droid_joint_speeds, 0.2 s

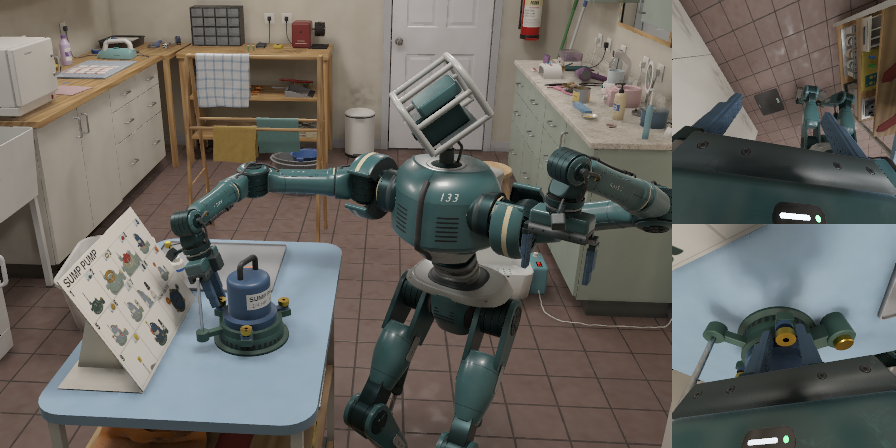R joints 95 57 -98 72 -69 91 -101, 502 -364 81, -14 27 -95, -90 -44 0, 33. L joints 168 70 -135 102 119 -115 29, 331 402 319, 0 0 -100, 0 -100 0, 110. Torso joints 324. Base. Camera 1560 783 924, -74 -55 -39, -59 80 0

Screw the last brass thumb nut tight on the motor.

[-0.06, -0.35, 0.06, -0.36, -0.18, 0.45, -1.50, 0.85, 0.00, 0.00, 0.00, 0.00, 0.00, 0.00, 0.00, 0.00, 0.000, 0.000, 0.000, 0.00]
